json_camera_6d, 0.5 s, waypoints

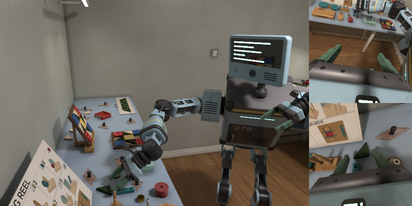R -171 329 910, -77 63 -10, -34 -28 89, 69. L 516 89 982, -84 52 13, -7 -34 94, 110. Base. Camera 637, 0 -95 -31
{"right": {"position": [-0.171, 0.329, 0.910], "rotation": [-0.534, -0.725, -0.435, -0.345, -0.283, 0.895], "gripper": 0.069}, "left": {"position": [0.516, 0.089, 0.982], "rotation": [-0.534, -0.782, -0.321, -0.068, -0.338, 0.939], "gripper": 0.110}, "base": [0.000, 0.000, 0.000]}

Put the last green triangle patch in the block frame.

{"right": {"position": [-0.181, 0.347, 0.911], "rotation": [-0.534, -0.725, -0.436, -0.345, -0.283, 0.895], "gripper": 0.069}, "left": {"position": [0.516, 0.089, 0.982], "rotation": [-0.534, -0.782, -0.321, -0.069, -0.339, 0.938], "gripper": 0.110}, "base": [0.000, 0.000, 0.000]}
